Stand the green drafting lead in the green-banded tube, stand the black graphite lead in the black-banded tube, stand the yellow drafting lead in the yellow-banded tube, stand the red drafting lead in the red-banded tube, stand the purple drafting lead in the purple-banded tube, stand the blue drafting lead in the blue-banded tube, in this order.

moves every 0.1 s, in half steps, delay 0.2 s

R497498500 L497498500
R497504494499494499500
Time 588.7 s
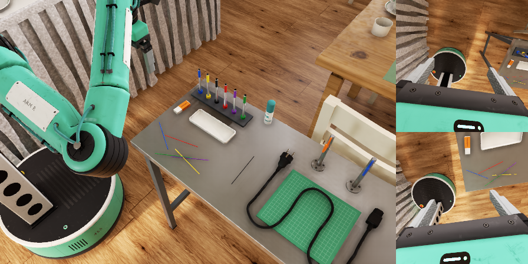C552 R448637419500600500575500434110e441621335 L422608516500600500576500435110e342592544

R500514486496486498487e495516494
R502524476493476498500e488516487
R505530470490468495486e484510483 L496498498
R504532469490462495500e479506475
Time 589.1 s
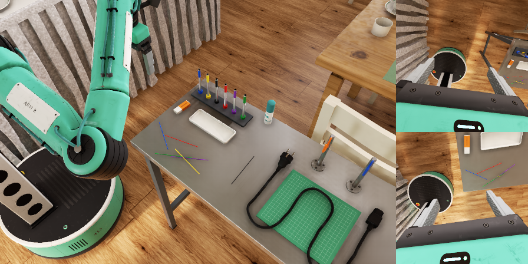C552 R449639417501600498579498439097e440623334 L422608516500600500576500435110e342592544

R505532470490462495486e479502478
R506530472489462497500e482504481
R506530472487462495487e484510483
R505532470489462494500e481514485
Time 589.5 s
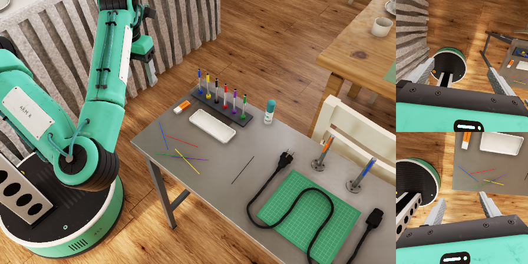C552 R451647411505600492593492463070e436626330 L422608516500600500576500435110e342592544

R505532473490462495487e478516480
R505532473489462497500
R505532473489462497486
R505532473490464495500
